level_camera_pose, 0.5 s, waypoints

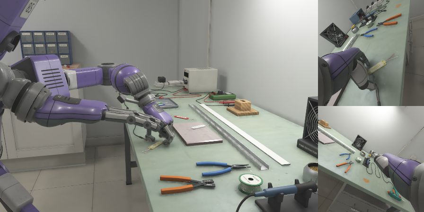R -93 202 434, 37 93 7, 91 -37 15, 28, tips 55 104 74, 26 140 101, 5 153 102, -18 144 97. L -2 352 839, 0 100 1, -83 0 56, 20, tips 17 -22 106, 17 -71 108, 6 -44 74, -10 -40 66. Camera 1111, 0 25 97, 100 1 0
R477551358537593507591463515028t500500500i500500500m500500500r500500500 L499588460500600501417500556020t500500500i500500500m500500500r500500500

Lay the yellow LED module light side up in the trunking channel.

Ri500503497 L500589460500600501417500556020
